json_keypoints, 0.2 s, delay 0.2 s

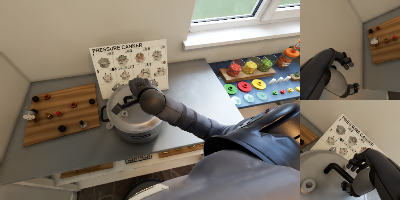R 466 -167 231, 28 -5 -96, 95 -15 29, 34, tips 16 22 124, 21 71 125, 4 72 125, -13 72 121, -28 74 109. L 486 416 311, 0 0 -100, -99 -15 0, 43, tips 15 -18 124, 24 -76 125, 6 -76 125, -10 -41 66, -22 -39 60. Base. Head -30 55. Camera 112 -36 726, 50 -29 -82, -50 -87 0
{"right": {"points": [432.0, -161.1, 346.0, 440.4, -163.2, 223.3, 491.7, -171.2, 238.9], "thumb": [15.5, 22.3, 123.9], "index": [21.4, 71.4, 125.3], "middle": [4.1, 71.6, 125.3], "ring": [-12.6, 71.9, 121.3], "little": [-27.7, 73.8, 109.3]}, "left": {"points": [486.2, 415.7, 431.2, 455.2, 411.5, 311.2, 517.4, 420.8, 311.3], "thumb": [15.0, -18.0, 124.2], "index": [23.6, -75.6, 125.4], "middle": [6.0, -76.3, 125.5], "ring": [-10.1, -40.6, 66.2], "little": [-21.8, -39.0, 59.9]}, "base": [0.0, 0.0, 0.000], "head": [-0.521, 0.959]}

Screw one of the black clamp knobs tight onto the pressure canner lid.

{"right": {"points": [496.1, -208.4, 421.4, 491.6, -209.1, 298.4, 545.0, -209.5, 308.5], "thumb": [15.5, 22.4, 123.9], "index": [21.5, 72.1, 124.9], "little": [-27.7, 73.5, 108.8]}, "left": {"points": [486.5, 415.6, 431.2, 455.4, 411.4, 311.2, 517.8, 420.7, 311.3], "thumb": [15.2, -18.0, 124.2], "index": [23.4, -76.2, 125.4], "middle": [5.9, -76.3, 125.4], "ring": [-10.2, -40.9, 66.2], "little": [-21.5, -39.0, 60.0]}, "head": [-0.518, 0.959]}
